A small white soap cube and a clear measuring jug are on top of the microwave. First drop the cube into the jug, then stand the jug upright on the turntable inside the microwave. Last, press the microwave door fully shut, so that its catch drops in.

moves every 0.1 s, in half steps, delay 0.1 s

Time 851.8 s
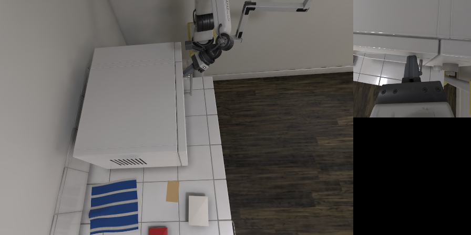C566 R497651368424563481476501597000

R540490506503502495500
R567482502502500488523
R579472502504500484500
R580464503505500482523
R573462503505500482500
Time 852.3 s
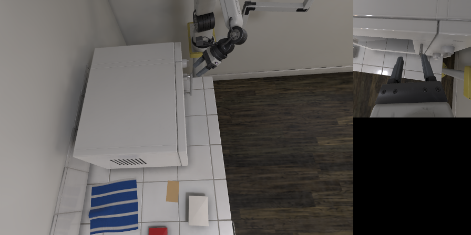C566 R511646369430570484477500597049

R562464504505500482510
R545472501503500486500
R530480500501500489500
R513490500
hold
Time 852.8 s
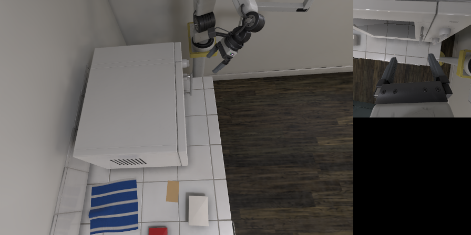C566 R524638369440579486477500597068

hold
hold
hold
hold
hold
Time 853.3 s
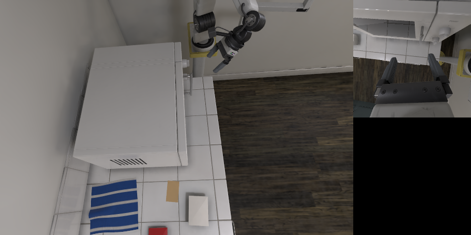C566 R524638369440579486477500597068

hold
hold
hold
hold
hold
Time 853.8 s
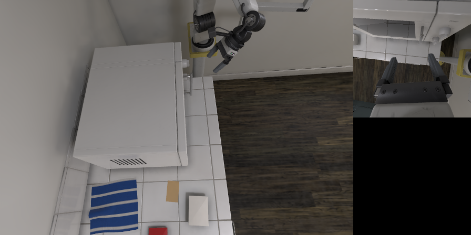C566 R524638369440579486477500597068

done
